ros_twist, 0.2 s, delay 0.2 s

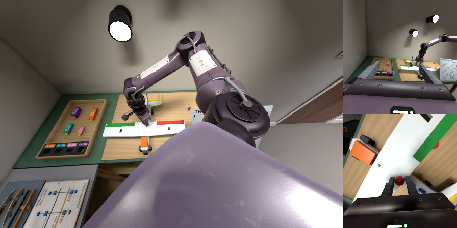R 454 -256 102, 0 0 -100, 99 -15 0, 32. L 449 398 402, 48 -88 -7, -87 -48 11, 110. Base. Head -53 55. Camera 98 -56 728, 34 -46 -82, -80 -60 0

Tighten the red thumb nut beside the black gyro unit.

right_twist: {linear: {x: 0.003, y: -0.004, z: -0.001}, angular: {x: -0.01, y: 0.01, z: -1.84}}
right_gripper: {position: 0.010}
left_twist: {linear: {x: 0.000, y: 0.000, z: 0.000}, angular: {x: 0.00, y: 0.00, z: 0.00}}
left_gripper: {position: 0.110}
cmd_vel: {linear: {x: 0.000, y: 0.000}, angular: {z: 0.00}}
head: {pan: 0.00, tilt: 0.00}
